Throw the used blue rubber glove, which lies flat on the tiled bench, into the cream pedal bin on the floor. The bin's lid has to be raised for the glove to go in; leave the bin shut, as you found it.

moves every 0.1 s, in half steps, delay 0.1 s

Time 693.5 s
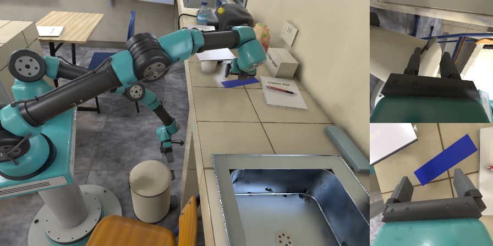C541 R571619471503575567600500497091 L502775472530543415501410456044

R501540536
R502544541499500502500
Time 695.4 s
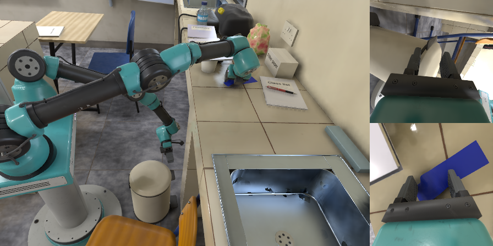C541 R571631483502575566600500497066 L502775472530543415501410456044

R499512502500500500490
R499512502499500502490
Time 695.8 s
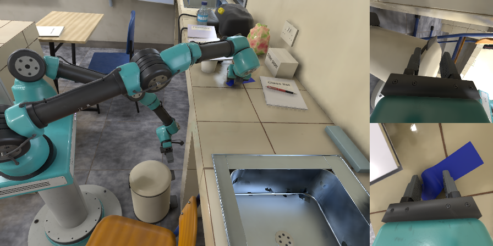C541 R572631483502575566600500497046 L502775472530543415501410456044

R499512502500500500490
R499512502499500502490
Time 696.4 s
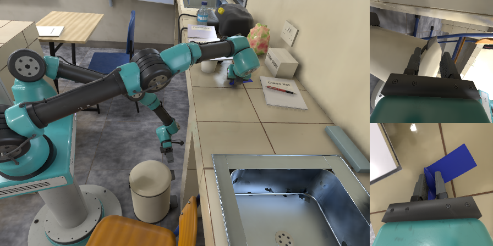C541 R572631483502575566600500497017 L502775472530543415501410456044

R499512502500500500492
R497512500499498502495
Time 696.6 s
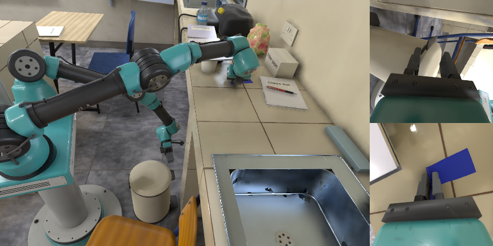C541 R572631483503575566600499497008 L502775472530543415501410456044

hold
R500510500499500502500
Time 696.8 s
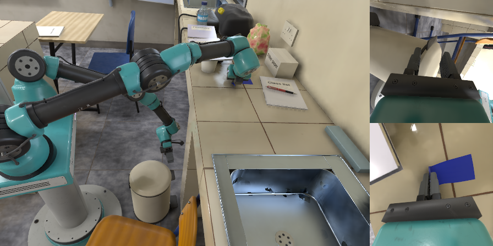C541 R572631483502575566600499497002 L502775472530543415501410456044

R500512500
hold
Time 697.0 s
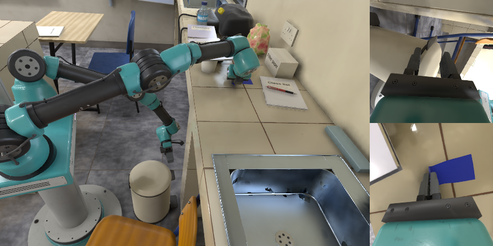C541 R572631483502575566600500497002 L502775472530543415501410456044

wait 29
R498504496
R498496489
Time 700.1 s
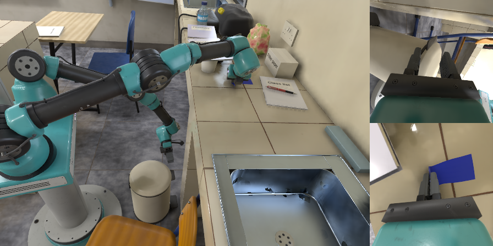C541 R572631483502575566600500497002 L502775472530543415501410456044

R499482482
R499466474501502498500
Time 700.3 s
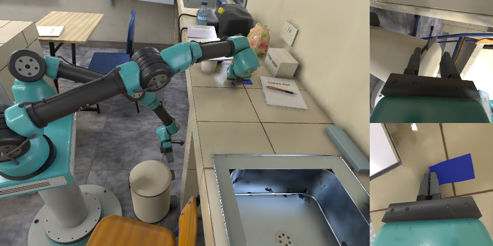C541 R571631482502575566600500497002 L502775472529543415501410456044

R500452470
R501442466
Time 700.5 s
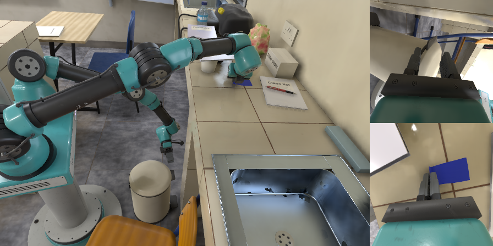C541 R571626479503575566600499496002 L502775472529543415501410456044

R500438467498500499500
R499438472
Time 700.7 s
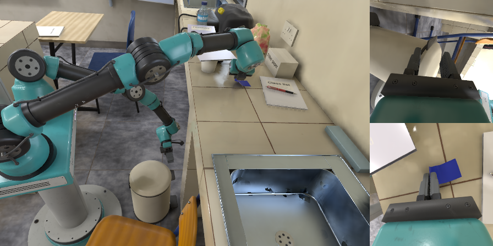C541 R571620475503575566600499496002 L502775472529543415501410456044

R498450479
R498468486
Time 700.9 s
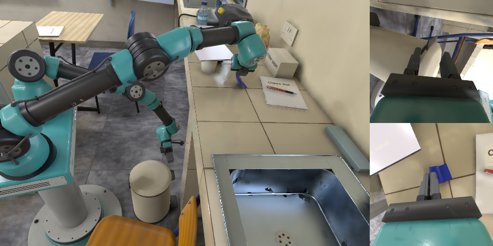C541 R571613472504575566600499496002 L502775472530543415501410456044

R500484493
hold
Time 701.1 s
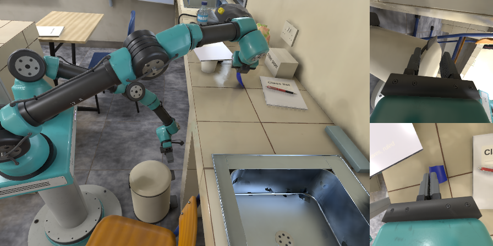C541 R571611471504575566600499496002 L502775472530543415501410456044

hold
hold
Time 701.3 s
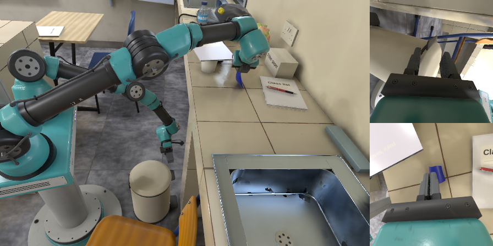C541 R571610471504575566600499496002 L502775472529543415501410456044

hold
R486492499498496499500 L507506488500498500496
R468484496494492501500 L514514475498498499490
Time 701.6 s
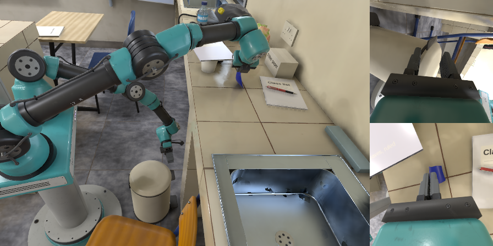C541 R571610471503575566600499496002 L502775472530543415501410456044

R450476493492488501500 L520520460
R436476492488482503500 L523524452499500502496
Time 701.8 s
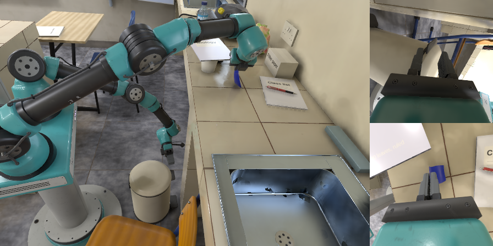C541 R567608470501577564600499500002 L504777469530542414501410456034

R416472489485478504500 L520524453499500502500
R399478485483474502500 L514520461
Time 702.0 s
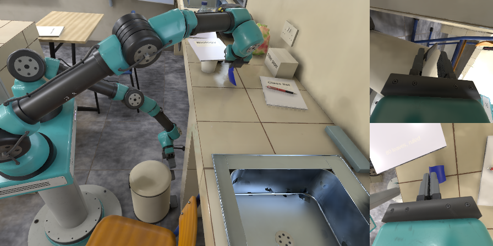C541 R559605470496580560600500507002 L506780463530542414502410457031

R390484480482472501500 L508514473
R390498480480472503500 L504506485
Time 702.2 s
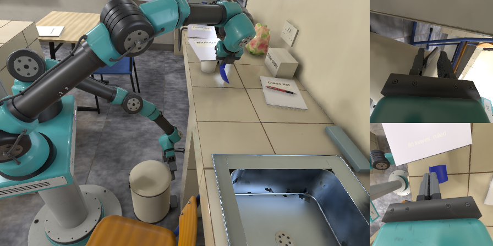C541 R547603468490583554599501517002 L507782459530542414502410457031

R392512481480472503500 L502492491498502496500
R394526478480474500500 L496480492495506494500
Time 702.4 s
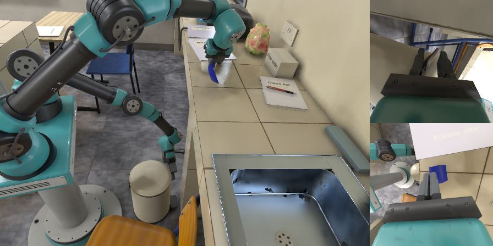C541 R536603466484587547596504527002 L508782458530541414501410457031

R401542479481474498500 L492470494493510490500
R406554479481474498500 L488460493491516486500
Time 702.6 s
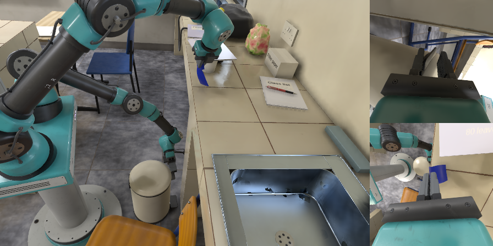C541 R524607463480590539593505535002 L507780457529539412498409459031

R413568483481476498500 L483448492489520482500
R422572481481478498500 L479436492486524479500
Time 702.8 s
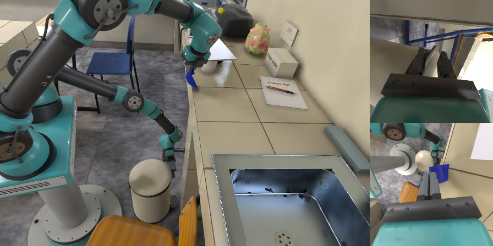C541 R514613461478592531590507544002 L506775457525534409489408463031

R430580480482478497500 L474428491487526478500
R436586479484478495500 L470426490490526477500
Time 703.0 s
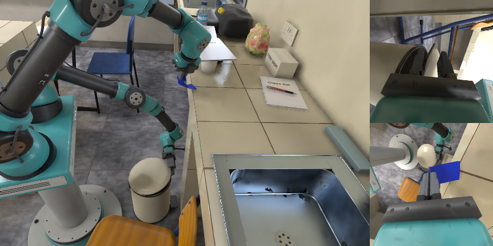C541 R506622459476595522586510550002 L504767456519527406478408469031

R443588480485480496500 L465428494491526476500
R447594480485480496500 L459430494493526472500
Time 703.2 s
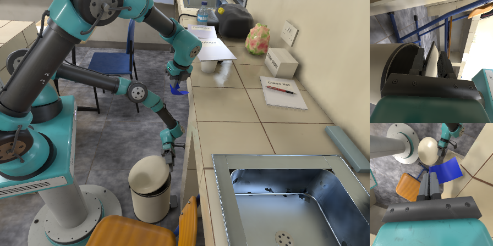C541 R499631457477596515582511556002 L500759455512523403467409474031

R457596480487482498500 L455432494496522472500
R463598482488482496500 L453434492498520469500
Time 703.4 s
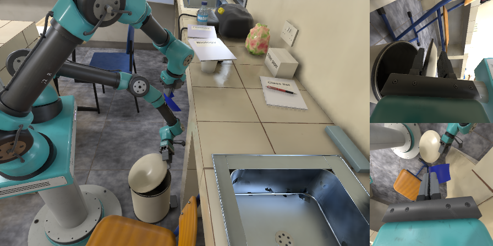C541 R494642455477597508578513562002 L496752454506520402456413480031

R470602483490482497500 L449434492500518467500
R478600483490484497500 L447438490500514467500
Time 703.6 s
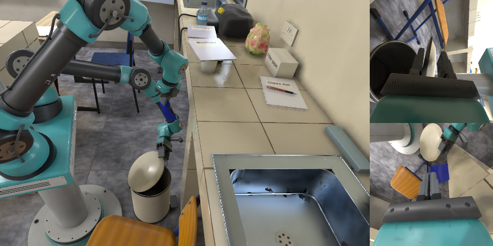C541 R490653453478597502573515566002 L490745453501519402444419483031

R483604482491486498500 L443442490504512465500
R488604483491486498500 L437446490506510465500
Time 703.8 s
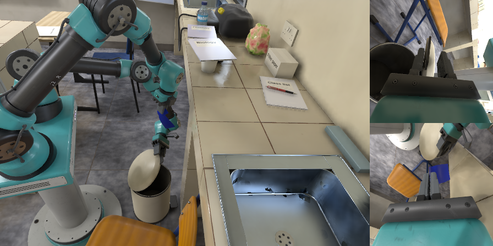C541 R488664451478598497569517570002 L484738452499519402433427486031

R492606484493488500500 L433448490506508465500
R494606488494488501500 L428452489508508466500
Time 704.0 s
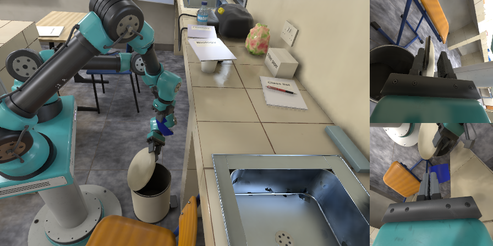C541 R487676450479597493566520573002 L477732451499522403424437486031

R497606488494490501500 L425460486508508469500
R497606490494494501500 L422466487509506472500
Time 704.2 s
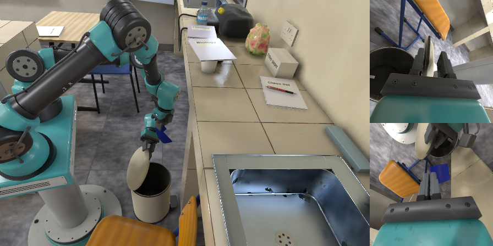C541 R486687448478597490563522575002 L469727449500526403416448487031

R498608493495496504500 L420470487510508473500
R498606493495498504500 L418476486511510476500
